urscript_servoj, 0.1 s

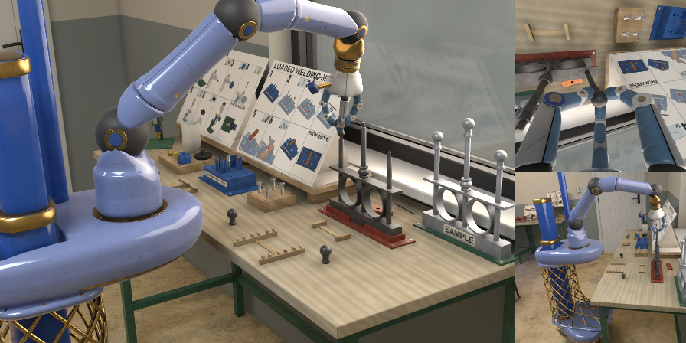R joints 34 44 47 75 -15 68 -52, 611 12 241, 5 29 -96, 49 83 28, 19, tips 0 -18 146, 14 8 145, -15 9 145. Torso joints 527. Base. Camera -398 -1481 710, 44 84 -31, 88 -47 -5
servoj([0.5894, 0.7647, 0.8233, 1.3084, -0.2598, 1.1946, -0.9070])
rq_move(222)
set_thumb([0.000, -0.018, 0.146])
set_index([0.014, 0.008, 0.145])
set_middle([-0.015, 0.009, 0.145])
set_torso([0.527])
set_base([0.000, 0.000, 0.0000])

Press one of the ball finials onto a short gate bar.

servoj([0.5054, 0.8453, 0.7842, 1.1457, -0.2697, 1.3705, -0.8809])
rq_move(248)
set_thumb([0.000, 0.002, 0.135])
set_index([-0.008, -0.007, 0.130])
set_middle([0.008, -0.008, 0.129])
